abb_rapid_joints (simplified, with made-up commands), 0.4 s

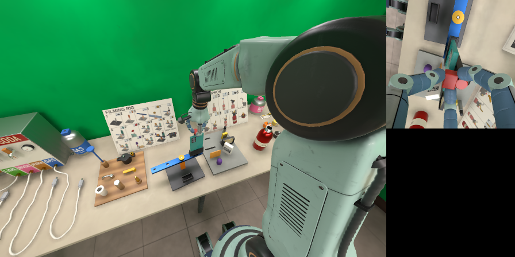R joints -2 9 103 3 61 12, 436 32 1072, -1 5 -100, 98 -19 -2, 20, tips 0 -16 145, 17 9 146, -16 9 146. Torso joints 269. Base. Head -19 46. Camera 49 184 1520, 66 -23 -72, -32 -95 0
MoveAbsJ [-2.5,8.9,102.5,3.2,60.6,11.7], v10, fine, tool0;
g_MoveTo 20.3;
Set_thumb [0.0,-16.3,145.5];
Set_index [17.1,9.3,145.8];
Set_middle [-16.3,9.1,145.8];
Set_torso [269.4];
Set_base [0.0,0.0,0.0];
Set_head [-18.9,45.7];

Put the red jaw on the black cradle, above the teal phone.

MoveAbsJ [-2.5,8.9,103.3,3.0,59.4,11.8], v10, fine, tool0;
g_MoveTo 5.3;
Set_thumb [0.0,-8.2,141.5];
Set_index [4.1,3.9,139.8];
Set_middle [-4.0,3.1,139.7];
